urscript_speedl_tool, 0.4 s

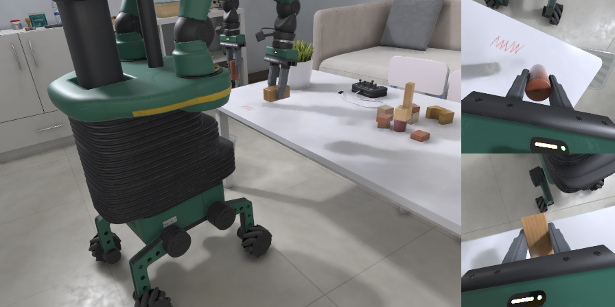R 119 342 1103, -18 98 -10, -49 0 87, 39. L -9 342 1487, 0 100 0, -64 0 77, 38. Base. Camera 985, -4 44 90, 100 8 0

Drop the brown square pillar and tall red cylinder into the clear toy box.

speedl(in_tool([0.000, 0.000, 0.000, 0.00, 0.00, 0.00]), a=5) # right
rq_move(187) # right
speedl(in_tool([0.000, 0.001, 0.000, 0.00, 0.00, 0.00]), a=5) # left
rq_move(189) # left
set_base([-0.090, 0.299, 0.143])
